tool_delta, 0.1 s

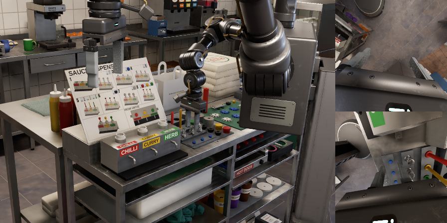R 128 653 1619, 0 100 0, -69 0 72, 36. L -123 223 826, 0 100 0, -30 0 -95, 110. Base. Camera 746, 1 34 94, 100 -3 0

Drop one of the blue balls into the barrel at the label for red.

R487496534500500500500 L499501501 B500500500
